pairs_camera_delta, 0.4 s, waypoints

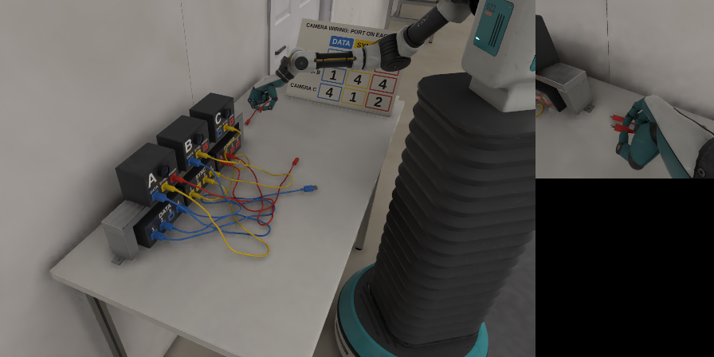R -26 -238 1404, -14 98 15, -95 -18 26, 1, tips 17 34 106, 19 57 108, 6 44 63, -10 43 56, -22 41 52. Base. Camera 722, 1 -79 -62

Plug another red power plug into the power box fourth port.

position x=+22 y=-8 z=-23 rotation rx=+0.8 ry=+16.3 rz=+5.3 grip=-1 thumb thumb_x=+1 thumb_y=+9 thumb_z=-4 index index_x=+1 index_y=-8 index_z=-4 middle middle_x=+0 middle_y=+0 middle_z=+0 ring ring_x=+0 ring_y=+0 ring_z=+0 little little_x=+1 little_y=+0 little_z=+0 | base forward=+0 left=+0 turn_left=+0.0
